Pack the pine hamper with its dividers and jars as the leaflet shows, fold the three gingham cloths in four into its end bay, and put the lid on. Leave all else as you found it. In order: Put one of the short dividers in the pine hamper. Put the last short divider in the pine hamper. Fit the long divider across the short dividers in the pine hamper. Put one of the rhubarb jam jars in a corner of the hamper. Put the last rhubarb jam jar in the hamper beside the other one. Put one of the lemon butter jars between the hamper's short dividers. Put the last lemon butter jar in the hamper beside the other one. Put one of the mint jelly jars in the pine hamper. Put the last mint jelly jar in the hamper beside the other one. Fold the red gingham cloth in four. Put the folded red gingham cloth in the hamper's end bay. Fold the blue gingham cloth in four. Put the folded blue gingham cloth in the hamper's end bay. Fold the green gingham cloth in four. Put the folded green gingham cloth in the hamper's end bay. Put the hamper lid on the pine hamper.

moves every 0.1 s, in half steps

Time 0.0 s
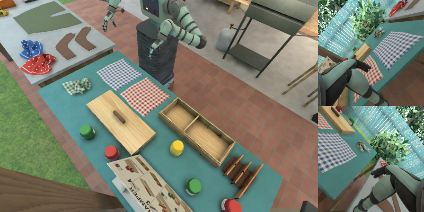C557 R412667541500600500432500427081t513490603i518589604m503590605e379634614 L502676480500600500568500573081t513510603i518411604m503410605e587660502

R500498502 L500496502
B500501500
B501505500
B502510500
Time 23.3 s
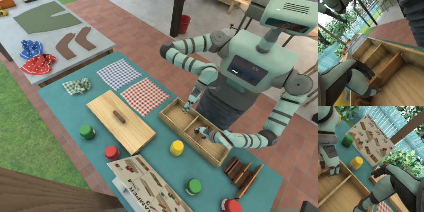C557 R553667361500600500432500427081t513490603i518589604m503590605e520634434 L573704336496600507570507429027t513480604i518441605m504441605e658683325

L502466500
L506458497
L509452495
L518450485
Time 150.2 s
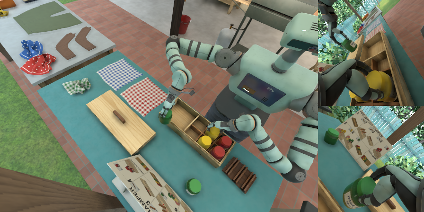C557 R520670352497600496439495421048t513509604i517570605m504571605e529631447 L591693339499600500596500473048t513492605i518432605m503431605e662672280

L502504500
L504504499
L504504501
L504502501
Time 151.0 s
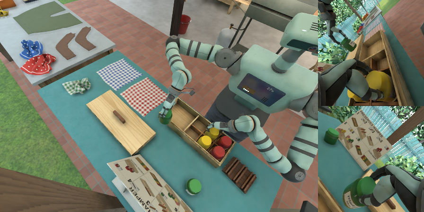C557 R520670352497600496439495421048t513509604i517570605m504571605e529631447 L591695339500600500596500473048t512492604i518432605m503431605e663673281

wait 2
L502498502t501477497i499515498m501509499
Lt500498500i500501500m500501500
Lt500501500i500499500m500499500
Lt500501500i500498500m500498500
Lt500501500i500498500m500498500
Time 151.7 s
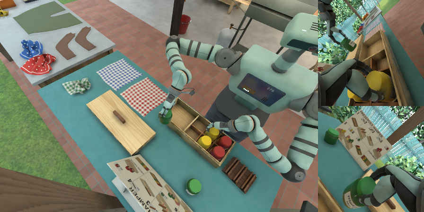C557 R520670352497600496439495421048t513509604i517570605m504571605e529631447 L591695339499600500596500473054t512496604i518429605m503429605e663673281

Lt500501500i500498500m500498500
Lt501507499i500493500m500493500
Lt501507500i500492500m500491500
Lt501504500i500495500m500494500
Lt500500501m501499500
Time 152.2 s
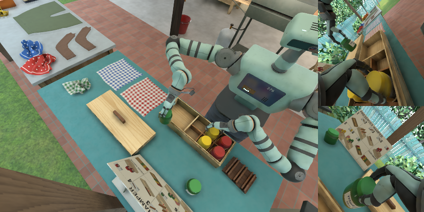C557 R520670352497600496439495421048t513509604i517570605m504571605e529631447 L591695339499600500596500473067t513502604i518422605m503422605e663673281

Lt500498500
hold
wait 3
L504492501
L504486499
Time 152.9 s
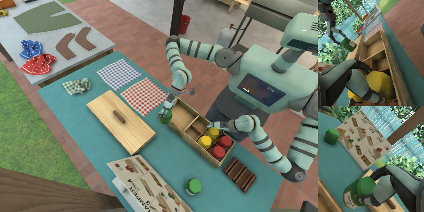C557 R520670352497600496439495421048t513509604i517570605m504571605e529631447 L591694339499600500596501473066t513500604i518422605m504422605e663673281

L504480499
L504472499
L504464497
L505460495
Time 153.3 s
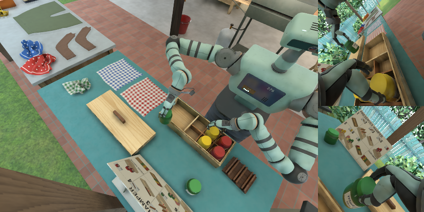C557 R520670352497600496439495421048t513509604i517570605m504571605e529631447 L592688338499600500596501473066t513500604i518422605m504422605e661669279

L510458486
L513456478
R508494499 L518456467
R512494496 L523456459
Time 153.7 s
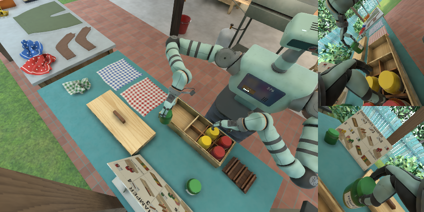C557 R521670352497600496440495421048t513509604i517570605m504571605e529631447 L594679332499600500596501473066t513500604i518422605m504422605e662661274

R523494493500502500500 L527462450500498500500
R535494489500506500500 L529468446500494500500e549478475
R546492486500506500500 L533478443500488500500e558484480
R556494482500506500500 L536486439500486498500e566484483
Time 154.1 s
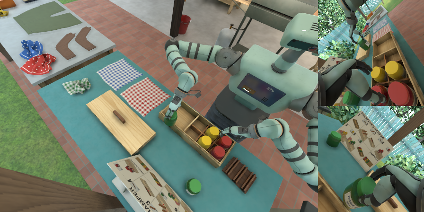C557 R529670349497600496437495423048t513509604i517570605m504571605e527633443 L601673320499600500598501479066t513500604i518422605m504422605e673656268

R562494479500508500500 L537490434500482498500e573486486
R564494479500508500500 L537494434500480500500
R564496479500508500500 L537494432500482500500
R562496479500508500500t502540487i500474494m500486498 L537494432500482500500
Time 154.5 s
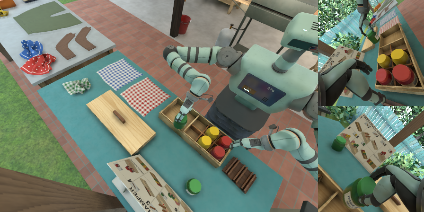C557 R542670345497600496432495427048t513509604i517570605m504571605e525636431 L609672305499600501600501492066t513500604i518422605m504422605e690652266

R562494479500508500500 L537494432498480498500
R562494481502506500500 L537494434498480498500
R560494482502506500500 L537494434500482500500e566486509
R558496482500508500500 L537494434500482500500e562486512
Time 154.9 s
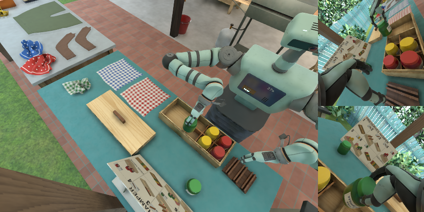C557 R555670340496600496428495431048t511510604i518570605m504571606e523637415 L617671290500600501600500507066t513500604i518422605m504422605e706647267

R550500483500506500500 L537496434500480500500e558482514
R539506489500504500500 L537494434498480500500e555482517
R525512495500504500500 L537494434498480498500
R514518498 L536494437498482498500
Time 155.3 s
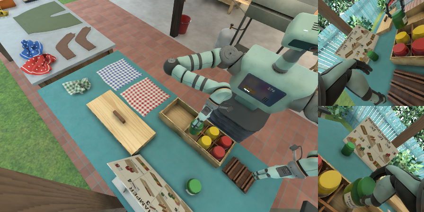C557 R562673338496600497426495433048t511510604i518570605m504571606e525636404 L625671275500600501598500522066t513500604i518422605m504422605e718643271

R506520501 L533494443500484500500
R503516504 L528494452500486500500
R500510502 L519494465498488500500
R500506502t505540487m500485496 L511496480
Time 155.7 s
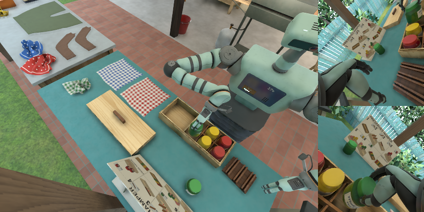C557 R563677337496600497426495433048t511510604i518570605m504571606e525640403 L630670266499600501595500530066t513500604i518422605m504422605e725639273

L507498493500496498500
L502496500500498498500
L500496502
hold
hold
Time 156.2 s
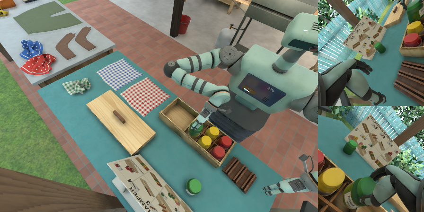C557 R563678337496600497426495433048t512509604i518570605m503571606e525640403 L630670265500600500595500532066t513500604i518422605m504422605e726638274

hold
L499496504
R499496504
hold
hold
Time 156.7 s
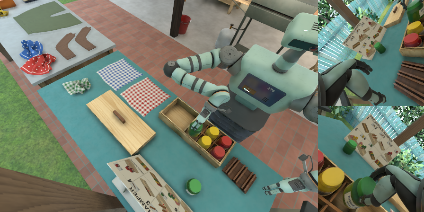C557 R562678338496600497426495433048t512509604i518570605m503571605e525640404 L630670265500600500595500532066t513500604i518422605m504422605e725638273

hold
R502496502t505540487
R502498502
R500500502
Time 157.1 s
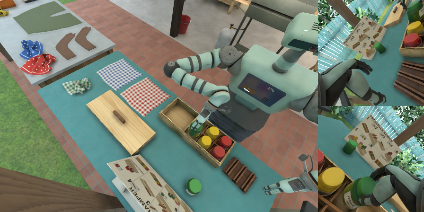C557 R562678338496600497426495433048t513509604i518570605m503571605e525641404 L630670265500600500595500532066t513500604i518422605m504422605e725638273

R500504502
R501506504
R501506504
R501506504
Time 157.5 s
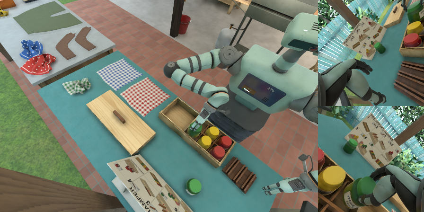C557 R562680338496600497426495433048t513509604i518570605m503571605e525642404 L630670265500600500595500532066t513500604i518422605m504422605e725638273

R502506502
R502506502
R500504502e503518504
R501504504e503518504
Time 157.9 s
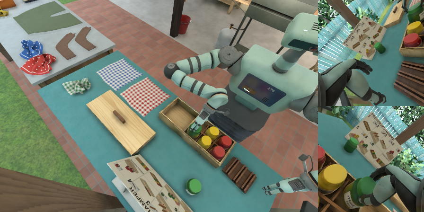C557 R562682338496600497425495433048t513509604i518570605m503571605e526645405 L630670265500600500595500532066t513500604i518422605m504422605e725638273

R503506504e503512504
R502506502e502508502
R502504502
R501506504
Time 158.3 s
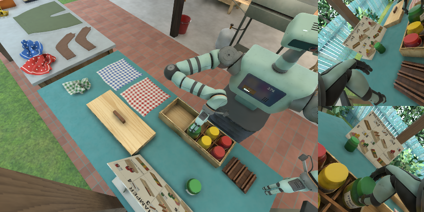C557 R562685338496600497426495433048t513509604i518570605m503571605e527647405 L630670265500600500595500532066t513500604i518422605m504422605e725638273

R500506502
R500506502
R500506502
R500504502
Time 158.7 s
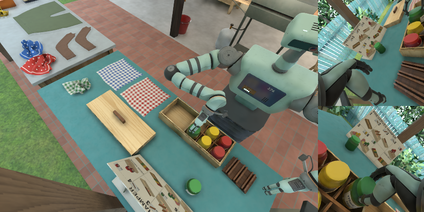C557 R562687338496600497426495433048t513509604i518570605m503571605e527649406 L630670265500600500595500532066t513500604i518422605m504422605e725638273

R502504502
R503506504
R501506504
R500506502
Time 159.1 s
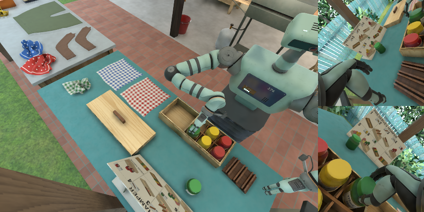C557 R562690338496600497426495433048t513509604i518570605m503571605e527651407 L630670265500600500595500532066t513500604i518422605m504422605e725638273

R500506502
R500506502
R502506502
R502504502
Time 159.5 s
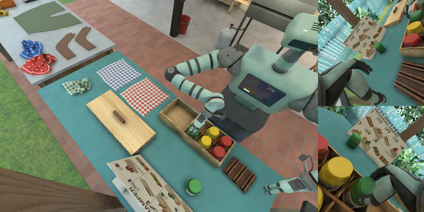C557 R562692338496600497426495433048t513509604i518570605m503571605e528653407 L630670265500600500595500532066t513500604i518422605m504422605e725638273

R501504504
R501506504t502540487m501486497
R500506502
R502504502
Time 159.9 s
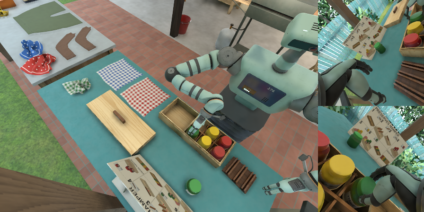C557 R562694338496600497426495433048t513509604i518570605m503571605e528654408 L630670265500600500595500532066t513500604i518422605m504422605e725638273

R502502502
hold
R500496502
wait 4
R501496504
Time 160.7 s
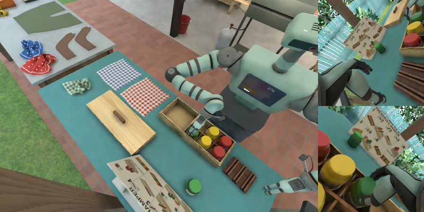C557 R562695338496600497426495433048t512509604i518570605m503571605e529655408 L630670265500600500595500532066t513500604i518422605m504422605e725638273

Rt503539488
R500498502t501519497i500488499m500493499
Rt500499500i500500501m500500501
Ri500501500m500501500
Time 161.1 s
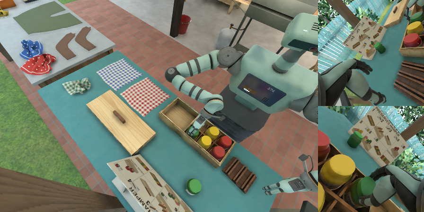C557 R562694338496600497426495433052t512507604i518571606m503572606e529655408 L630670265500600500595500532066t513500604i518422605m504422605e725638273

Rt500499500i500501500m500502500
Rt500499500i500502500
Rt500498500i500503500m500503500
Rt500490499i500509499m500508499
Rt500492500m500508500
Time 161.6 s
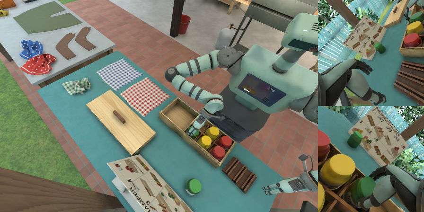C557 R562695338496600497426495433064t512501604i518578605m503578605e529655408 L630670265500600500595500532066t513500604i518422605m504422605e725638273

Rt500496500i500504500m500504500
Ri500499500m500499500
hold
Rt501501500
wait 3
R501492504
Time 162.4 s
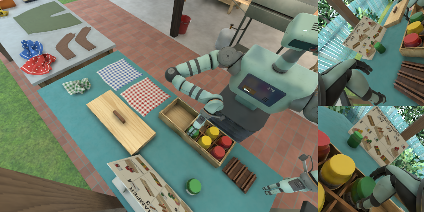C557 R562695338496600497426495433066t513500604i518578605m503579605e529655408 L630670265500600500595500532066t513500604i518422605m504422605e725638273

R500486502
R500476502
R500468500
R499462492
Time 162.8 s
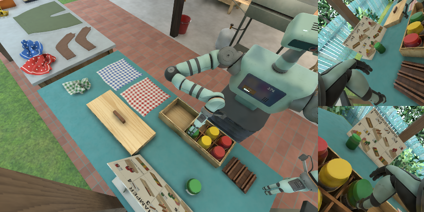C557 R562689337496600497426495433066t513500604i518578605m503579605e528652407 L630670265500600500595500532066t513500604i518422605m504422605e725638273

R498462482t500498500i500503500m500502500
R492464469t500494500i500506500m500506500
R488468455
R488476443
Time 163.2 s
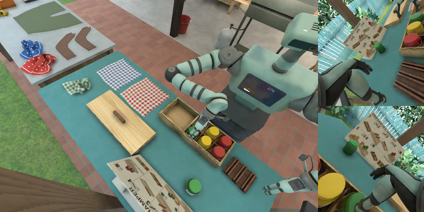C557 R560683329496600497425495434077t513494604i518584605m503584605e527647401 L630670265500600500595500532066t513500604i518422605m504422605e725638273

R489484433500498498500
R490492427500496498500
R491496422500496500500
R493500420500496500500
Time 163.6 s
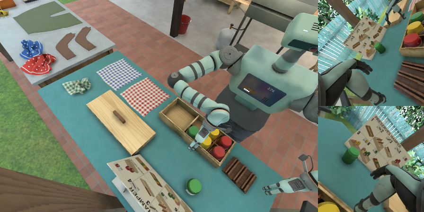C557 R558682312497600499427497432078t513494604i518584605m503584605e531647390 L630670265500600500595500532066t513500604i518422605m504422605e725638273

R495500418498496498500
R495500418498496498500
R493502418500494500500
R493502418500494500500
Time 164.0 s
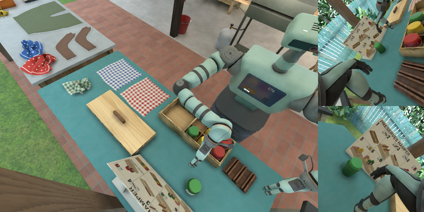C557 R557682293499600500429499429078t513494604i518584605m503585605e538648377 L630670265500600500595500532066t513500604i518422605m504422605e725638273

R493502418498496498500
R493502422498496498500
R494504428498496500500
R495510436
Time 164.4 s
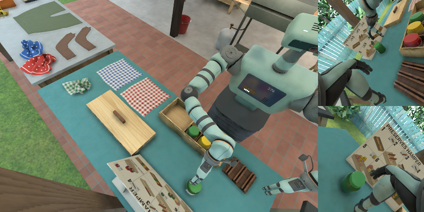C557 R556684276500600501431501427078t513494604i518584605m503585605e547646365 L630670265500600500595500532066t513500604i518422605m504422605e725638273

R495514448498498500500
R495516464
R497516478
R498514488
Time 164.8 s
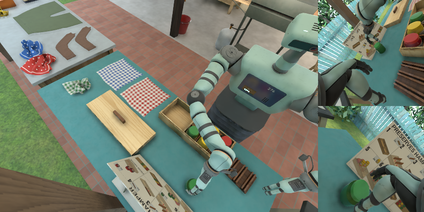C557 R555688268501600501432501427078t513494604i518584605m503585605e554645359 L630670265500600500595500532066t513500604i518422605m504422605e725638273

R499508494
R500502500
hold
hold
hold
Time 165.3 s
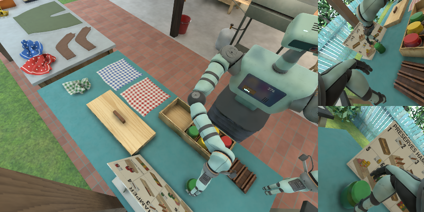C557 R555689267500600500432500427078t513494604i518584605m503585605e555646358 L630670265500600500595500532066t513500604i518422605m504422605e725638273

R501502504
R499508504498498500500
R498512502
R498516502
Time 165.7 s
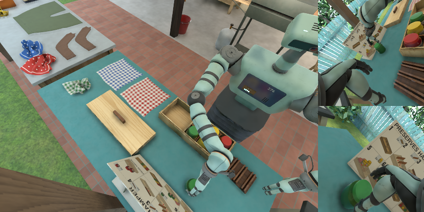C557 R555692267500600499432500426078t513494604i518584605m503585605e555647359 L630670265500600500595500532066t513500604i518422605m504422605e725638273

R501518504
R501518504
R499514504
R499510504
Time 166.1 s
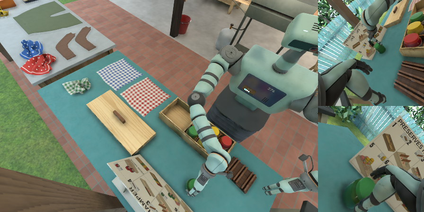C557 R555696267500600499432500426078t513494604i518584605m503585605e555649359 L630670265500600500595500532066t513500604i518422605m504422605e725638273

hold
hold
hold
Rt500506500i500494500m500495500
hold
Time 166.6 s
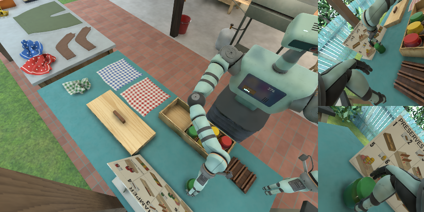C557 R555696267500600499432500426072t513497605i518580605m503582605e556649359 L630670265500600500595500532066t513500604i518422605m504422605e725638273

Rt500505500i500495500m500495500
Rt500505500i500495500m500495500
Rt500505500i500495500m500495500
Rt500505500i500495500m500495500
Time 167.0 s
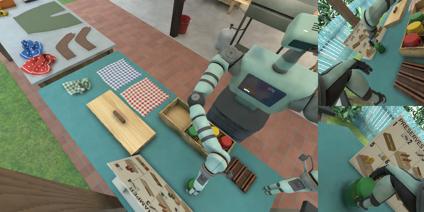C557 R555696267500600499432500426059t513503604i518574605m503576605e556649359 L630670265500600500595500532066t513500604i518422605m504422605e725638273

Rt500505500i500495500m500495500
Rt500505500i500495500m500495500
Rt500501500i500495500m500495500
Ri500499500m500495500
Rt500507500i500496500m500498500
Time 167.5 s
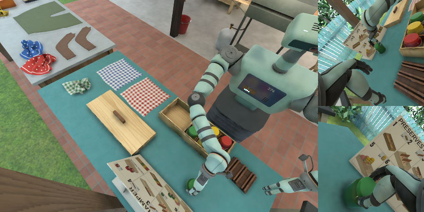C557 R555696267500600499432500426053t513505604i518570605m503570605e556649359 L630670265500600500595500532066t513500604i518422605m504422605e725638273

Rt501523498i499487499m500494499
Rt502537492i499477496m500489498
Rt503540489i499475494m501487497
Rt503540488i499473493m501485496
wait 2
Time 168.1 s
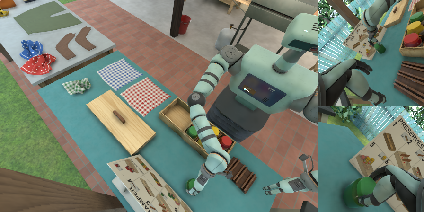C557 R555696267500600499432500426048t513508605i519568605m503570605e556649359 L630670265500600500595500532066t513500604i518422605m504422605e725638273

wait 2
R500492502
R501486504
R501474506
R501464508
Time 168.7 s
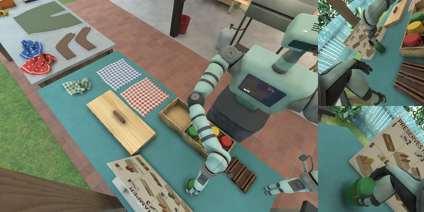C557 R555694267500600499432500426048t513508605i519568605m503570605e555649359 L630670265500600500595500532066t513500604i518422605m504422605e725638273

R504452512500496500500
R503448520500492500500
R502450530500484500500e467484523
R505452540500476500500e458484532
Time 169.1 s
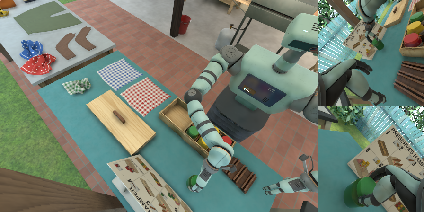C557 R555685271500600499437499422048t513508605i519568605m503570605e550646362 L630670265500600500595500532066t513500604i518422605m504422605e725638273

R507452550500470500500
R508452557500468500500
R508452559502466500500
R508454557502464500500
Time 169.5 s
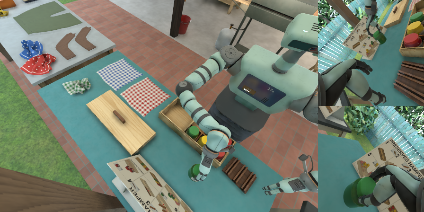C557 R557675282499600499458499409048t513508605i519568605m503570605e539643373 L630670265500600500595500532066t513500604i518422605m504422605e725638273

R507464554502464500500
R509472549502464498500
R510482547502464498500
R512490545500464498500
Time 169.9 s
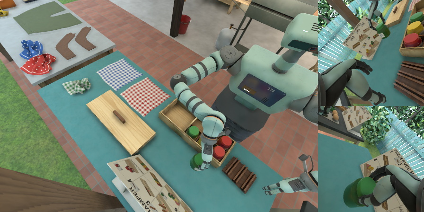C557 R558670291500600499480499402048t513508605i519568605m503570605e533643382 L630670265500600500595500532066t513500604i518422605m504422605e725638273

R512492543500462500500
R512494543502462500500t504540488
R512494543502464498500
R512494541500464498500
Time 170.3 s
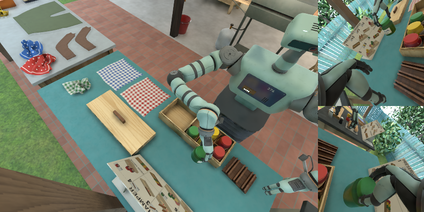C557 R561670301500600499511499401048t513508605i519568605m503570605e530644390 L630670265500600500595500532066t513500604i518422605m504422605e725638273

R514494541500464500500
R514494543500464500500
R512494543500464498500
R512494541502464498500
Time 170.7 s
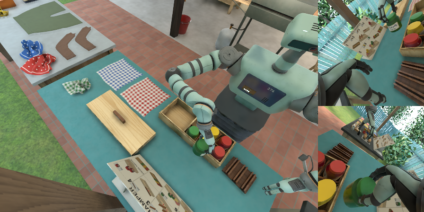C557 R564669310500600499538499407048t513508605i519568605m503570605e528646397 L630670265500600500595500532066t513500604i518422605m504422605e725638273

R512496541502462500500
R512494541500462500500
R512494541500464500500
R512494543502464498500
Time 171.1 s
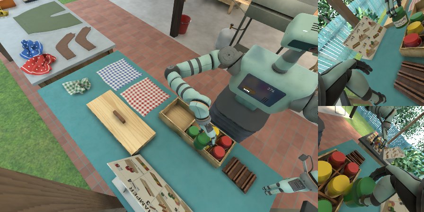C557 R566669319500600499562499421048t513508605i519568605m503570605e527646402 L630670265500600500595500532066t513500604i518422605m504422605e725638273

R514494543502464498500
R514494541500464500500
R512496541500464500500
R512494541502464500500
